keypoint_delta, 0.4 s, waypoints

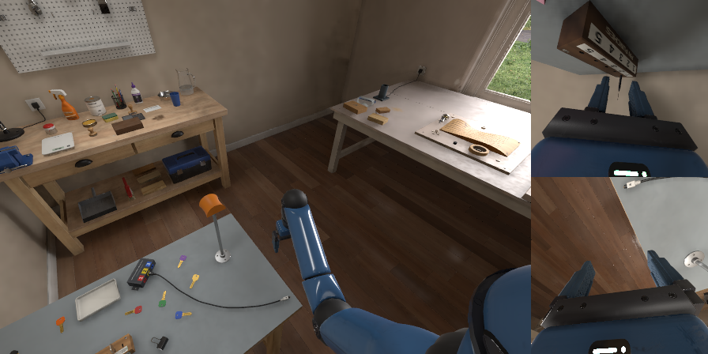R 87 748 496, 0 100 0, -96 0 -28, 94. L -808 837 -38, -79 62 6, -8 0 -100, 36. Base. Camera 900, 0 65 76, 100 0 0

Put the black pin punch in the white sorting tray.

R500500500 L493505500 B500500500
